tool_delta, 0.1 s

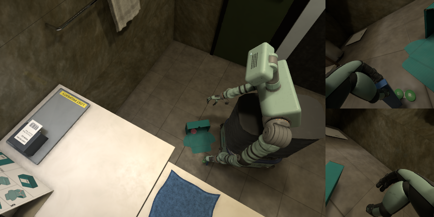R 403 1482 882, -25 95 -19, -92 -17 35, 40, tips 12 13 104, 18 66 105, 4 66 105. L 348 1625 419, 6 98 21, 99 -8 7, 10, tips 13 -27 104, 18 -49 105, 4 -50 105. Base. Camera 1757, -2 87 49, 100 2 0

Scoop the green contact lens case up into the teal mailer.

R500500500500500500501t500500500m500500500 L503488500500500500490t503479492i499513495m500509496 B500500500
